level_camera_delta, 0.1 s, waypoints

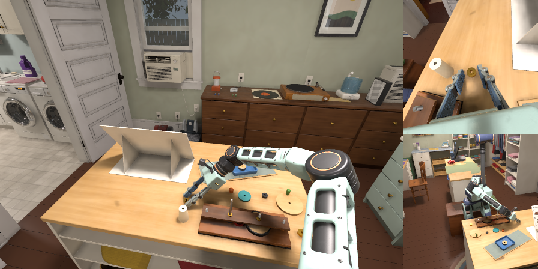R -56 660 553, -69 70 -17, -23 1 97, 40. Base. Camera 685, 0 52 85, 100 0 0

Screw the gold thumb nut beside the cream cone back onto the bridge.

R500500500500500499474 B500500500
